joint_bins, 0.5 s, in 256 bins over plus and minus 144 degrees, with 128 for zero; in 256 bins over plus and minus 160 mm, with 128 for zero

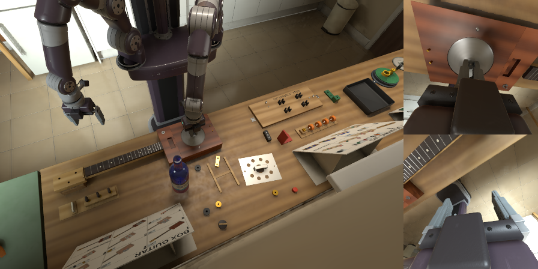R joints 53 11 29 115 0 25 -32, 247 -434 196, 0 -1 -100, -34 -94 0, 94. L joints -33 42 25 90 0 23 32, 398 -31 83, -1 0 -100, -1 -100 0, 13. Torso joints 732. Base. Camera 867 -239 948, -44 24 -86, 40 91 5

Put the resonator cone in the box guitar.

128 128 128 128 128 128 128 255 128 130 128 127 128 127 128 0 128 128 128 128
